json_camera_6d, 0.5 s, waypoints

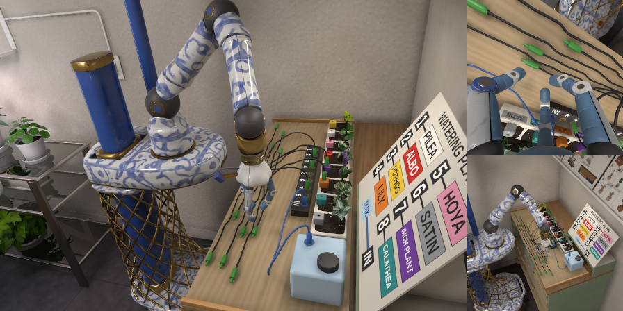R 63 138 916, 10 86 50, 35 -50 79, 35, tips 0 -45 147, 14 8 147, -13 7 146. Base. Camera 661, -11 -86 -50
{"arm": {"position": [0.063, 0.138, 0.916], "rotation": [-0.932, -0.093, 0.349, 0.347, -0.504, 0.791], "gripper": 0.035, "thumb": [0.000, -0.045, 0.147], "index": [0.014, 0.008, 0.147], "middle": [-0.013, 0.007, 0.146]}, "base": [0.000, 0.000, 0.000]}

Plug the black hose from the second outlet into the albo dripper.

{"arm": {"position": [0.060, 0.152, 0.917], "rotation": [-0.951, -0.055, 0.304, 0.290, -0.505, 0.813], "gripper": 0.034, "thumb": [0.000, -0.045, 0.147], "index": [0.013, 0.008, 0.147], "middle": [-0.013, 0.007, 0.146]}, "base": [0.000, 0.000, 0.000]}
